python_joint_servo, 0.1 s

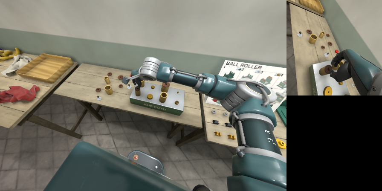R joints 82 12 -88 104 54 -65 47, 464 197 180, 3 1 -100, 63 77 3, 16, tips 15 32 123, 23 63 124, 6 63 124, -10 40 64, -21 39 57. Torso joints 708. Base. Camera 121 25 619, 53 21 -82, 36 -93 0
arm.servo_j([1.429, 0.205, -1.532, 1.823, 0.951, -1.136, 0.821])
arm.gripper.move(0.016)
arm.move_thumb(0.015, 0.032, 0.123)
arm.move_index(0.023, 0.063, 0.124)
arm.move_middle(0.006, 0.063, 0.124)
arm.move_ring(-0.010, 0.040, 0.064)
arm.move_little(-0.021, 0.039, 0.057)
torso.move(0.708)
base.move(0.000, 0.000, 0.000)

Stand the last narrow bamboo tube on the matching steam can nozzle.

arm.servo_j([1.446, 0.200, -1.514, 1.803, 1.012, -1.146, 0.789])
arm.gripper.move(0.024)
arm.move_thumb(0.015, 0.027, 0.124)
arm.move_index(0.023, 0.067, 0.125)
arm.move_middle(0.006, 0.067, 0.125)
arm.move_ring(-0.010, 0.040, 0.066)
arm.move_little(-0.021, 0.039, 0.059)
